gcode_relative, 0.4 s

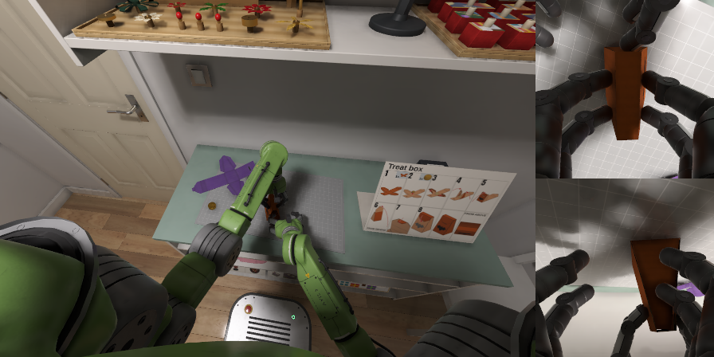R 437 -5 860, 66 17 -73, -24 97 0, 61, tips 18 -38 146, 18 38 147, -18 38 146, -18 -39 147. L 490 47 891, -10 -3 -99, -28 96 0, 23, tips 18 21 146, 18 -18 146, -18 -18 145, -18 23 146. Base. Camera 105 10 1582, 58 9 -81, 15 -99 0

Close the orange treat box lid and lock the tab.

T1 G91 G1 X-23.8 Y-42.5 Z15.2 A-1.0 B3.3 C0.7 S60.3
T2 G91 G1 X0.1 Y0.4 Z-0.1 A0.0 B0.0 C0.0 S7.6
